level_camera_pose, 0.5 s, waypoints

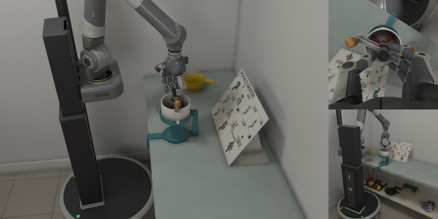R 22 931 1411, 0 100 0, -48 0 88, 37, tips 0 -31 176, 30 29 178, 0 29 178, -30 29 178. Base. Camera 1212, -2 60 80, 100 3 0
R505733603500600500452500588037t500500500i500500500m500500500r500500500 B500500500

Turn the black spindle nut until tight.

R506733602500600500458500591027t500508500i500494500m500499500r500494500
